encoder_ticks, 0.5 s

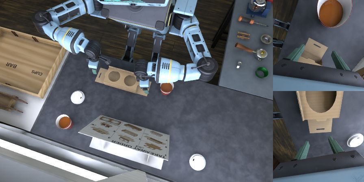R joints 134 42 -98 126 -86 92 -16, 415 -176 85, 3 -13 -99, 99 17 1, 64. L joints 128 36 -93 117 95 -96 6, 433 152 81, -5 14 -99, 97 25 -1, 92. Torso joints 316. Base. Camera 877 267 1198, -32 -14 -94, -30 95 -4
3575,2520,930,3479,1065,3090,1865,64,3506,2455,992,3378,3133,950,2112,92,316,0,0,2048

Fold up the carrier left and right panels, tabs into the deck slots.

3508,2574,920,3458,1015,3053,1914,64,3461,2542,980,3439,3051,1003,1914,92,313,0,0,2048
